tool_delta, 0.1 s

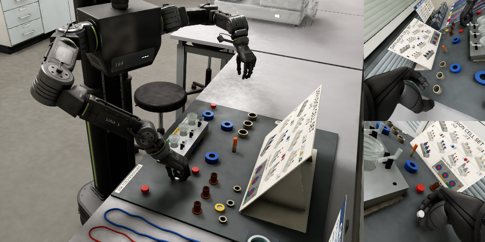R 5 781 880, 0 100 0, 100 0 -4, 15, tips 12 25 104, 20 54 105, 5 53 105, -8 34 56, -18 33 50. L 263 622 1336, 0 100 0, -42 0 91, 28, tips 12 -19 104, 20 -59 105, 5 -60 105, -9 -34 55, -18 -32 50. Base. Camera 1602, 1 54 84, 100 -3 0

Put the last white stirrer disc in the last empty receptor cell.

R500500500500500500493t500504500i500497500m500496500r500500500l500500500 L500500500500500500501t500500500r500500500l500500500 B500500500
